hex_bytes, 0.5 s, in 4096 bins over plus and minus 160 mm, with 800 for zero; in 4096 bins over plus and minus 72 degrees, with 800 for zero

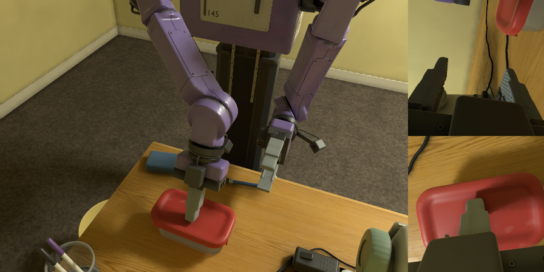R -11 570 420, -17 90 -40, -92 0 39, 0. L 142 526 485, -38 16 -91, 6 99 15, 70. Camera 652, 1 65 76, 100 -2 0

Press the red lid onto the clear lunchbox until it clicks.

7CF7FC876800800800FFF80080080080080080041A
